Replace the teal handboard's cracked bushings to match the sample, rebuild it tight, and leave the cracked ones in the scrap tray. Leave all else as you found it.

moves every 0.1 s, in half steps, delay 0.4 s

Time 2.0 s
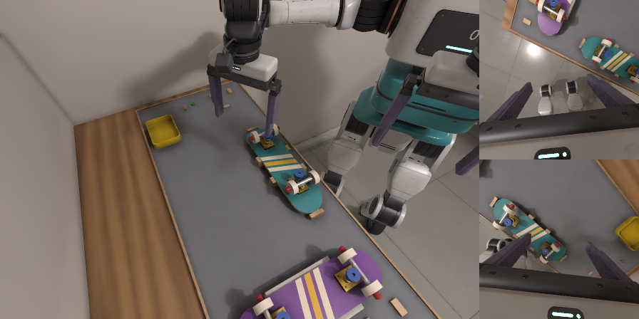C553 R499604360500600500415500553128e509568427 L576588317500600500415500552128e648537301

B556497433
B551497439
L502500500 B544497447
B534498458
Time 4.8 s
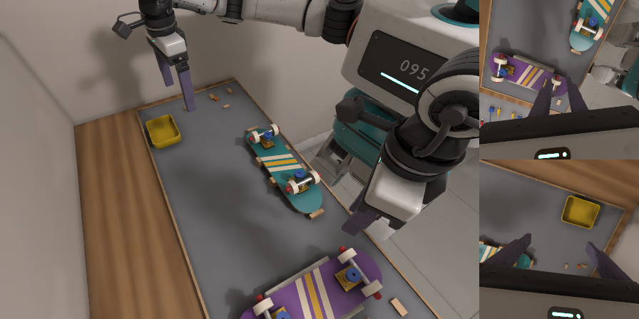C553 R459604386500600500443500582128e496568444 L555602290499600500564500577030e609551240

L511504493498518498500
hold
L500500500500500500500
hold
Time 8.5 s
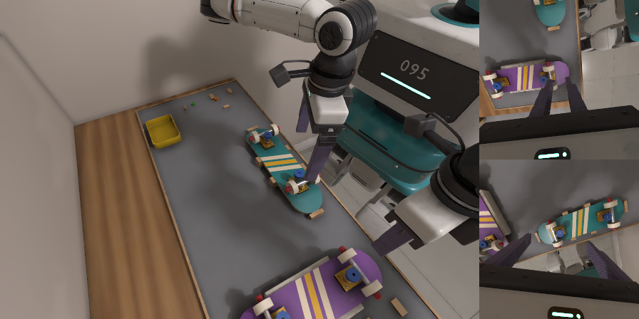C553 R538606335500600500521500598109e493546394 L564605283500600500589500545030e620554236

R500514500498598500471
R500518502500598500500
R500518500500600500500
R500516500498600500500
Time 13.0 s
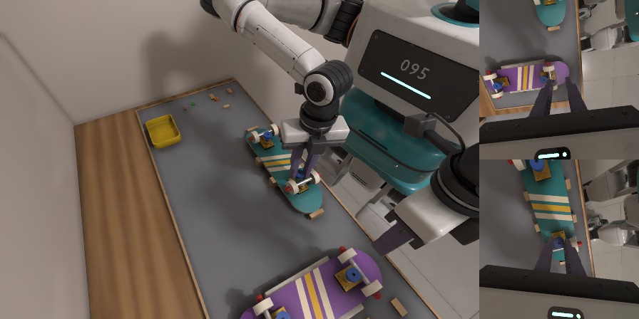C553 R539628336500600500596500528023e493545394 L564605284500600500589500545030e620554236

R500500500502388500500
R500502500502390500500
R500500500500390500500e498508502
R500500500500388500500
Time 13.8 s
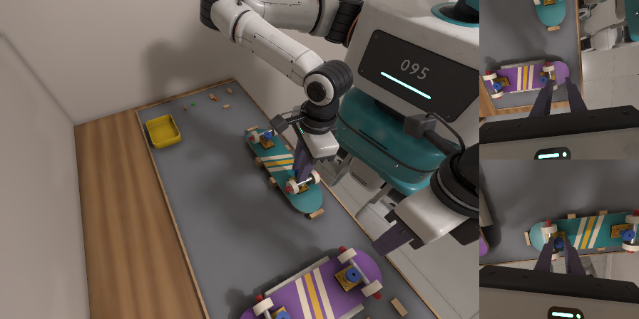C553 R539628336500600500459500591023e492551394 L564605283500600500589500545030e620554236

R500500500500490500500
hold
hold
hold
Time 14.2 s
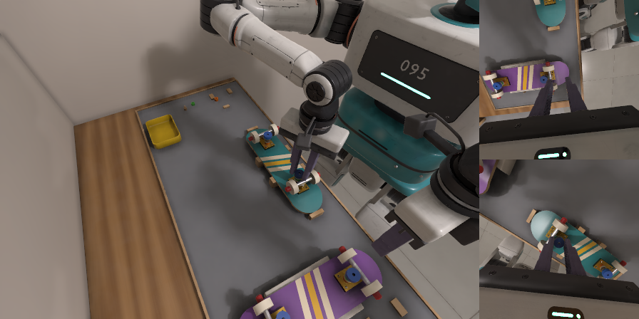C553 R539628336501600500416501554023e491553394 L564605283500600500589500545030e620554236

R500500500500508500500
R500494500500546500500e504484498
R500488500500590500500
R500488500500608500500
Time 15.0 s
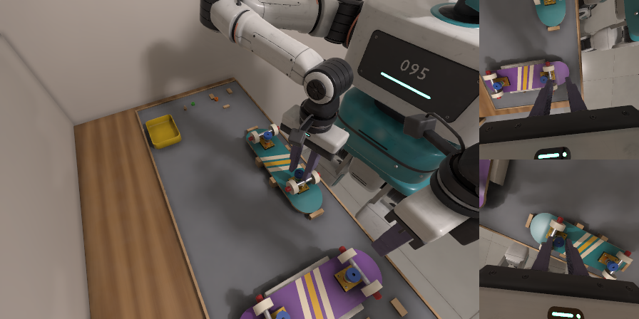C553 R539626336500600500447500585029e492550394 L564605283500600500589500545030e620554236

R500500500498610500500
R500500500498612500500e506480502
R500500500500612500500
R500498500500610500500
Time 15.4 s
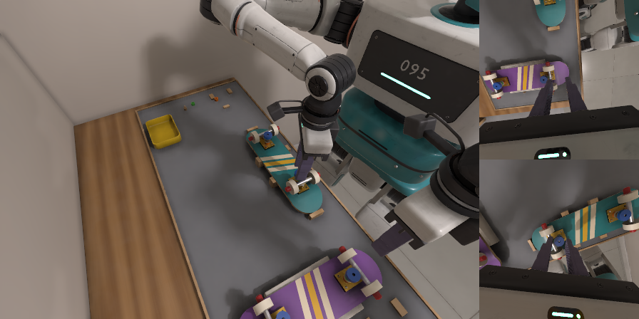C553 R539625336500600500529500596029e493546394 L565605283500600500589500545030e620554236

R500500500500610500500
R500500500500612500500e506478500
R500500500498612500500
R500504500498610500500
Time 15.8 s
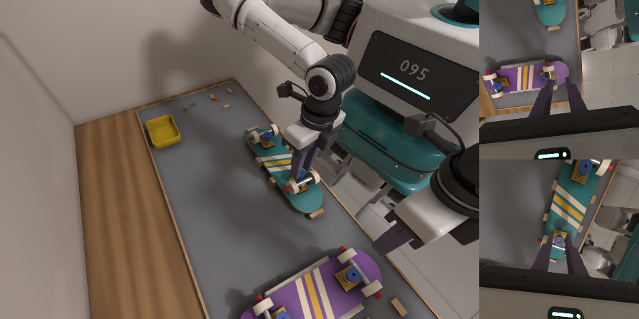C553 R539625336500600500591500541029e494542394 L564605283500600500589500545030e620554236

R500510502500610500500e508482497
R500512500500612500500e511480493
R500512498500612500500e509484493
R500508500500610500500e508482497
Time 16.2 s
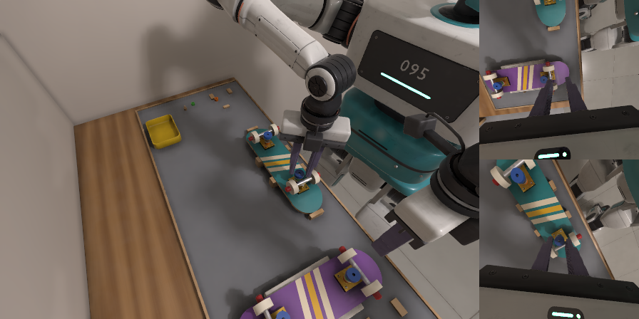C553 R539625336500600500591500458029e495538394 L564605283500600500589500545030e620554236

R500502500500602500471
R500500500500564500500
R500500500500522500500
hold
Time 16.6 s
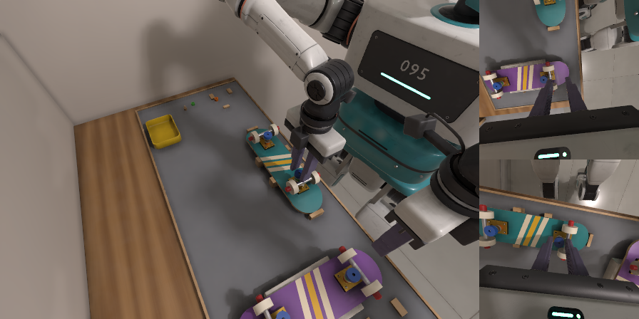C553 R539628336500600500528500404029e497534393 L564605283500600500589500545030e620554236

hold
hold
R500500500500476500500
R500500500500448500500
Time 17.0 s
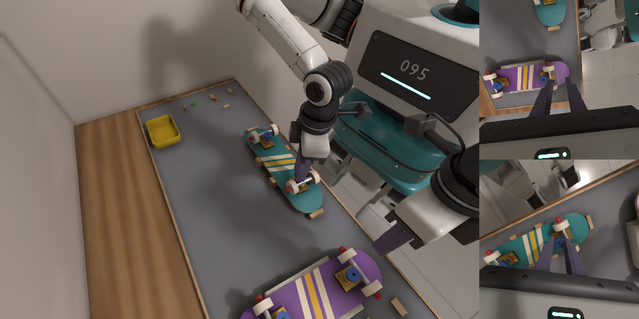C553 R539628336500600500489500401024e498533392 L564605284500600500589500545030e620554236

R500500500500420500500
R500500500500400500500
R500500500500392500500e492516501
R500500500500390500500
R500500500500388500500
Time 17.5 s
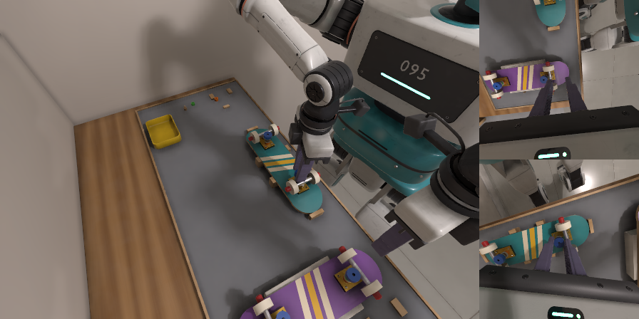C553 R539628336500600500516500401024e497535393 L564605283500600500589500545030e620554236

R500500500500388500500
R500500500500390500500e496514502
R500500500500390500500
R500500500500388500500
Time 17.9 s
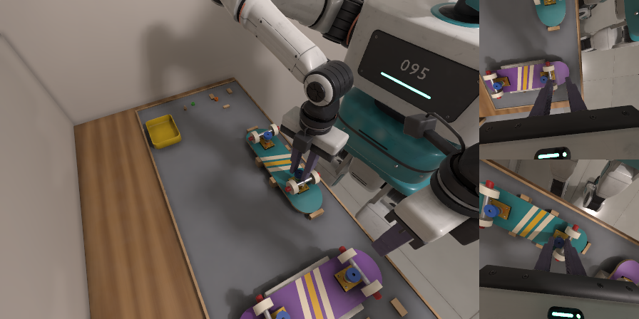C553 R539628336500600500584500445024e495540393 L564605283500600500589500545030e620554236

R500500500500388500500
R500500500500390502500e496512500
R500500500500390502500
R498500500500388500500
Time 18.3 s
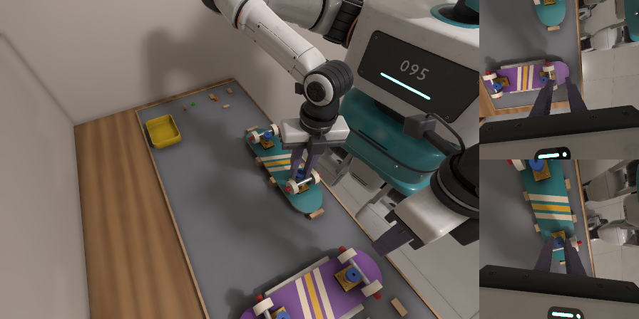C553 R539628336500600500596500527024e494543393 L564605283500600500589500545030e620554236

R498500500502388500500e496512500
R500500500500388502500
R502500500500388500500
R500500500500390500500e498510502
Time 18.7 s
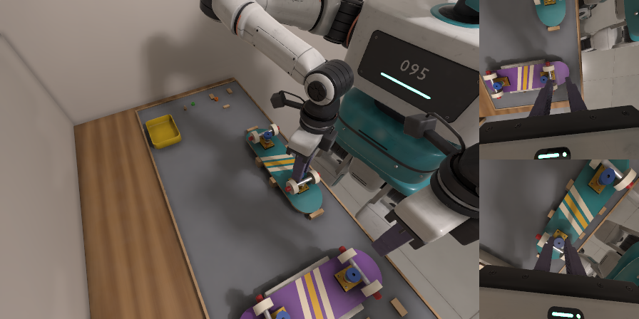C553 R539628336500600500542500591024e492547394 L564605283500600500589500545030e620554236

R500500500500394500500
R500500500500412500500
R500500500500436500515
R500500500500466500505
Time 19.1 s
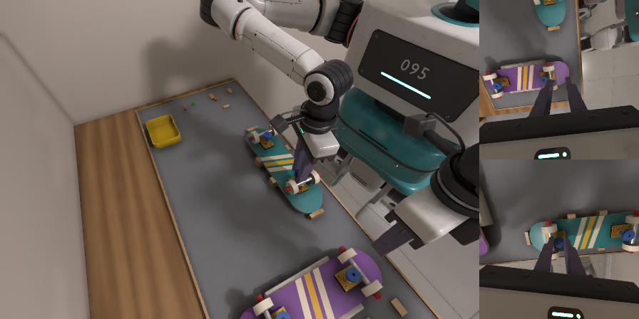C553 R539628336500600500459500591024e492550394 L564605284500600500589500545030e620554236

hold
hold
hold
hold
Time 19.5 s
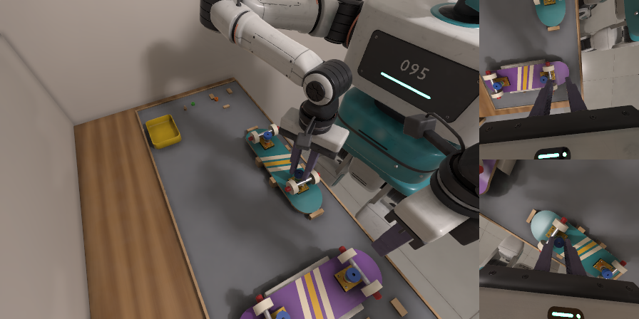C553 R539628336500600500415501553024e491551394 L564605283500600500589500545030e620554236

R500500500500508500500
R500494500500548500500
R500488500500590500500e506478498
R500488500500608500500e508470499
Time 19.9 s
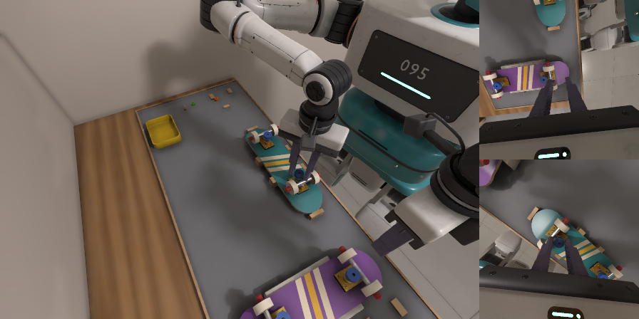C553 R539628336501600500414501552029e491552394 L564605283500600500589500545030e620554236

R500490500500610500500
R500494500500610500500
R500498500500612500500
R500500500500612500500
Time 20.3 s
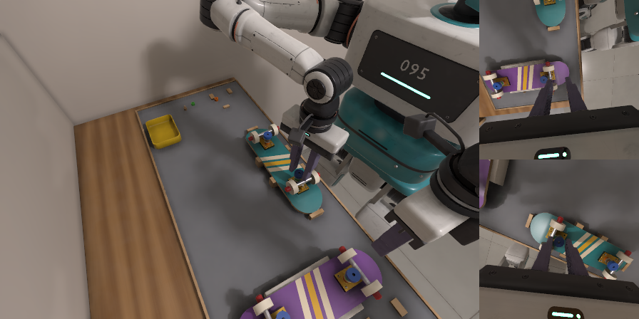C553 R539626336500600500447500585029e492548394 L564605284500600500589500545030e620554236

R500500500498610500500e506480502
R500500500498610500500
R500500500500612500500
R500500500500612500500e506480498
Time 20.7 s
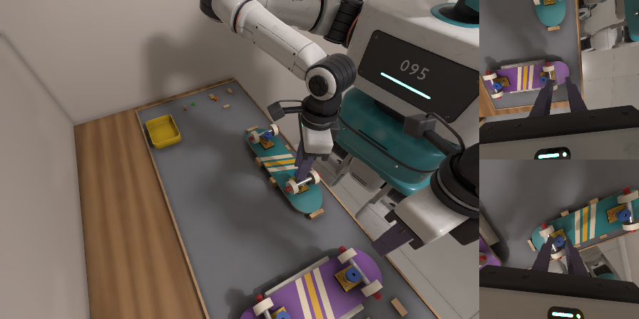C553 R539625336500600500529500596029e493545394 L564605283500600500589500545030e620554236

R500500500498610500500
R500500500498610500500
R500500502500612500500e508478499
R500504500500612500500
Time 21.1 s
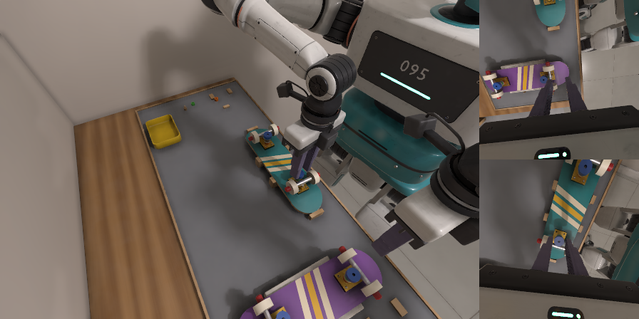C553 R539625336500600500591500541029e495540394 L564605283500600500589500545030e620554236

R500508500500610500500
R500512500498610500500e510482497
R500512500498612500500e512478495
R500506500500612500500e512478495
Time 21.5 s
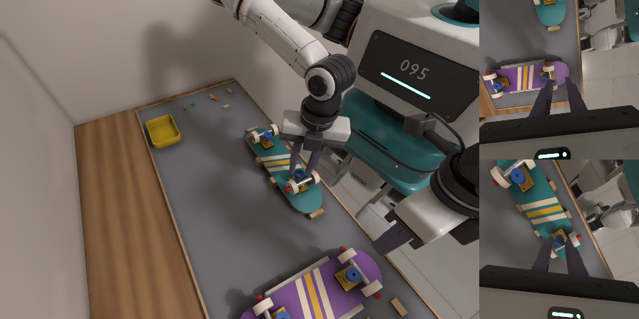C553 R539625336500600500591501458029e496536393 L564605284500600500589500545030e620554236

R500502500500602500471
R500500500500562500500
R500500500500522500500
hold
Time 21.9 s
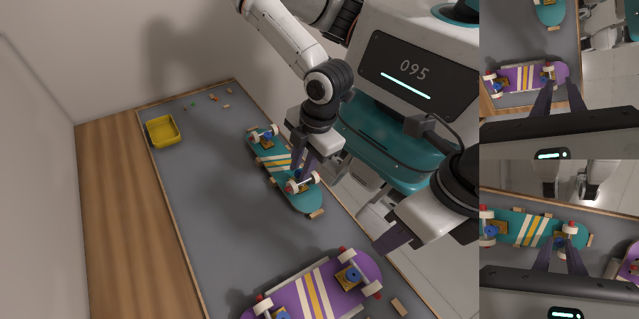C553 R539628336500600500528500404029e499531392 L564605283500600500589500545030e620554236

hold
hold
R500500500500496500500
R500500500500476500500
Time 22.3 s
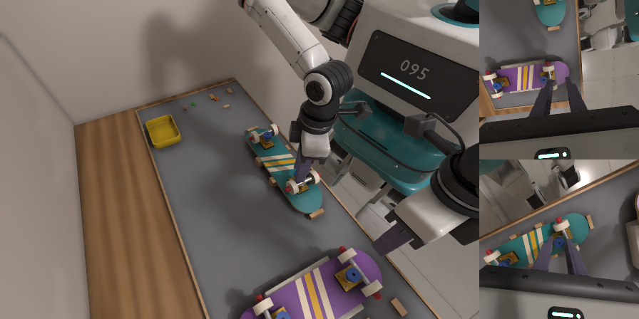C553 R539628336500600500489500401022e499530392 L564605283500600500589500545030e620554236

R500500500500450500500
R500500500500422500500
R500500500500400500500
R500500500502390500500e490518501
